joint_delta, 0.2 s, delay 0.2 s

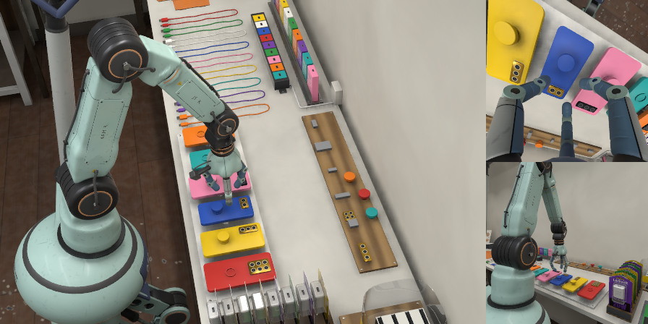R joints -15 7 135 -6 29 -67, 295 83 103, 0 -1 -100, 5 100 -1, 50, tips 0 -38 150, 27 15 147, -27 15 147. Torso joints 243. Base. Camera 205 -1138 1458, 8 69 -72, 98 -17 -6

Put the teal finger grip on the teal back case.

R572587331536581358494t500508497i499499500m501499500 B500500500
